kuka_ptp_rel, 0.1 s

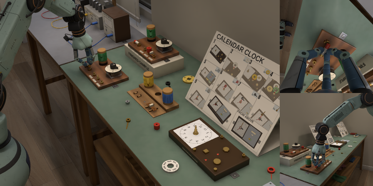R joints -38 39 82 -16 45 49, 471 359 53, 14 0 -99, 99 -2 14, 6, tips 0 -16 147, 7 5 146, -6 5 147. Torso joints 221. Camera -102 -1228 979, 38 74 -56, 87 -50 -6

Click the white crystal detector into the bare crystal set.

PTP_REL {A1 0.03, A2 0.35, A3 0.12, A4 -0.12, A5 -0.46, A6 0.14}
GRIP(0.0)
